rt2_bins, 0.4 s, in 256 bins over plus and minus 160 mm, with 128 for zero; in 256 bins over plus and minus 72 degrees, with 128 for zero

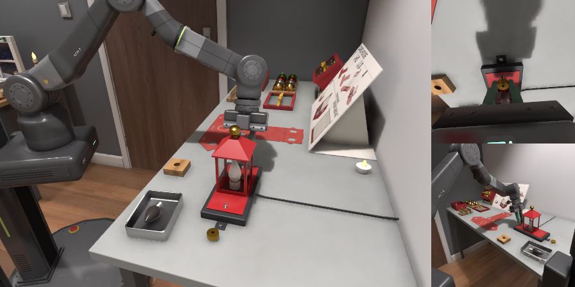R 660 -260 60, -13 -28 -95, 91 -42 0, 24. Base. Camera 520 -906 451, 9 88 -47, 99 -12 -4

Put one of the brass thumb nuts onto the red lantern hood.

0 127 127 126 128 128 128 214 128 128 128
